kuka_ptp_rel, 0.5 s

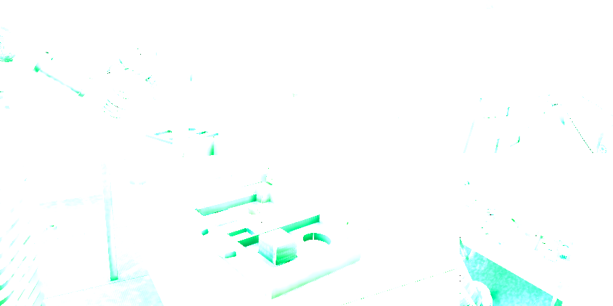R joints 14 52 104 29 -71 -12, 501 -534 178, 12 -53 -84, 98 21 0, 44, tips 15 7 125, 15 86 126, 6 44 63, -10 42 57, -22 41 52. Torso joints 376. Base. Camera -1240 -700 495, 95 -8 -31, -8 -100 2

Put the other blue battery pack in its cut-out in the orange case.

PTP_REL {A1 9.01, A2 5.82, A3 -7.53, A4 7.91, A5 -2.45, A6 -4.80}
GRIP(28.6)
SET_little({little_x -0.5, little_y 1.3, little_z -1.2})
